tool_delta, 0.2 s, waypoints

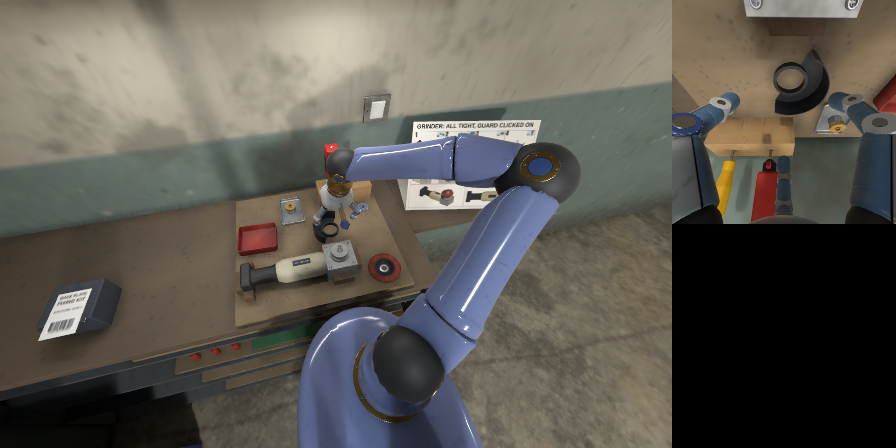R -8 576 512, -9 94 34, -95 -18 24, 109, tips 0 -63 146, 54 31 146, -54 31 146. Base. Head -14 52. Camera 695, 0 78 62, 100 0 0

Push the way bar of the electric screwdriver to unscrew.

R500500501500500501499t500501500i500500500m500500500 B500500500 E499500
